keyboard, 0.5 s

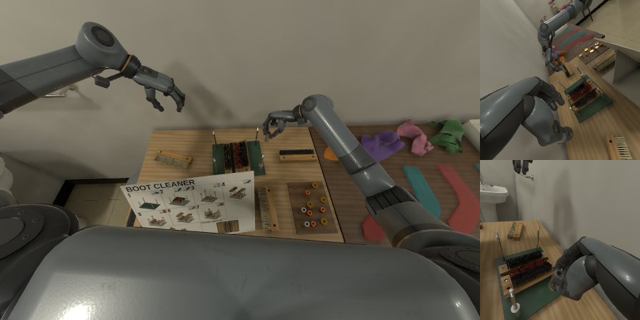R 125 550 450, -34 91 -25, -69 -6 72, 10, tips 16 31 123, 25 59 124, 6 56 125, -14 43 56. L -246 401 444, 0 100 0, -99 0 -12, 44, tips 17 -16 123, 26 -77 125, 6 -77 124, -13 -40 66. Base. Head 4 60. Camera 741, 0 87 50, 100 0 0

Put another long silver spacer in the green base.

R> a34 r15 w57 i2 e3 l1 x10
